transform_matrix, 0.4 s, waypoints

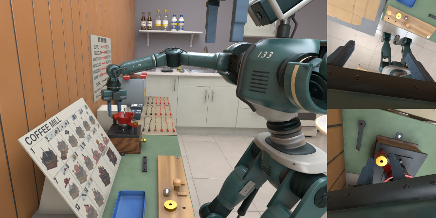R 591 -378 907, 0 0 -100, -95 -31 0, 33. L 350 261 1249, 0 0 -100, 0 -100 0, 110. Base. Camera 533 688 1224, -16 -95 -26, -99 16 3
right matrix: 0.311 -0.950 0.000 0.591 -0.950 -0.311 0.002 -0.378 -0.002 0.000 -1.000 0.907; gripper: 0.033
left matrix: 1.000 0.000 0.000 0.350 0.000 -1.000 0.000 0.261 0.000 0.000 -1.000 1.249; gripper: 0.110
base: 0.000 0.000 0.000

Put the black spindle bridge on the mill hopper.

right matrix: 0.903 -0.430 -0.002 0.591 -0.430 -0.903 0.001 -0.378 -0.002 0.000 -1.000 0.907
